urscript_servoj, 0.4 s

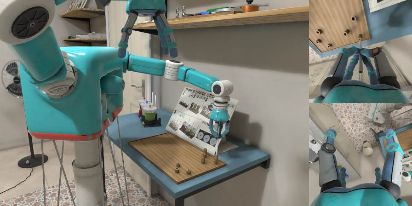R joints 111 92 -65 112 129 -115 -3, 302 -348 527, 0 0 -100, 54 84 0, 126, tips 0 -73 123, 72 0 123, 0 72 123, -72 0 123. L joints 78 26 -76 59 -94 81 113, 557 121 143, -1 -1 -100, 42 91 -1, 1, tips 0 7 121, 7 0 121, 0 -7 121, -7 0 121. Torso joints 576. Base. Camera 374 -874 549, -10 96 -25, 99 10 0
servoj([1.9346, 1.6108, -1.1343, 1.9627, 2.2502, -2.0007, -0.0507]) # right
rq_move(0) # right
set_thumb([0.000, -0.073, 0.123]) # right
set_index([0.072, 0.000, 0.123]) # right
set_middle([0.000, 0.072, 0.123]) # right
set_ring([-0.072, 0.000, 0.123]) # right
servoj([1.3570, 0.4498, -1.3338, 1.0296, -1.6448, 1.4092, 1.9743]) # left
rq_move(254) # left
set_thumb([0.000, 0.007, 0.121]) # left
set_index([0.007, 0.000, 0.121]) # left
set_middle([0.000, -0.007, 0.121]) # left
set_ring([-0.007, 0.000, 0.121]) # left
set_torso([0.576])
set_base([0.000, 0.000, 0.0000])

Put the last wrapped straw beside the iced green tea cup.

servoj([1.3991, 0.4815, -1.3145, 1.0723, -1.6192, 1.4571, 1.9937]) # left
rq_move(255) # left
set_thumb([0.000, -0.018, 0.101]) # left
set_index([-0.028, 0.000, 0.087]) # left
set_middle([0.000, 0.027, 0.088]) # left
set_ring([0.027, 0.000, 0.088]) # left
